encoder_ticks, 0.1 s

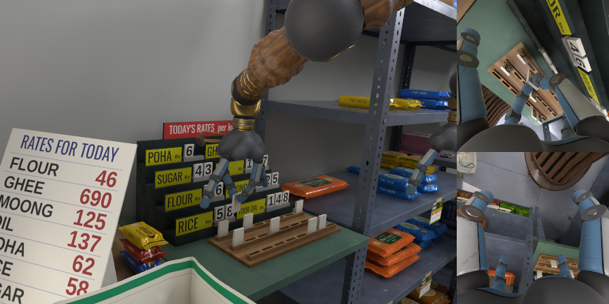R joints 26 45 -104 113 43 -97 1, 399 79 181, 0 0 -100, 0 100 0, 195, tips 0 -110 179, 109 0 179, 0 109 179, -109 0 179. L joints 92 58 -104 89 56 -77 -136, 512 627 127, 2 1 -100, 77 64 2, 3, tips 0 11 179, 128 0 170, 0 -11 179, -132 0 168. Torso joints 592. Base. Camera -397 847 436, 96 -20 -20, -19 -98 7
2339,2556,859,3339,2540,944,2058,195,0,-110,179,109,0,179,0,109,179,-109,0,179,3100,2706,864,3062,2688,1177,501,3,0,11,179,128,0,170,0,-11,179,-132,0,168,592,0,0,2048

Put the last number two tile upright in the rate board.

2339,2556,860,3338,2540,944,2058,195,0,-110,179,109,0,179,0,109,179,-109,0,179,3109,2684,912,3081,2664,1140,688,0,0,7,177,127,0,171,0,-4,175,-129,0,170,592,0,0,2048
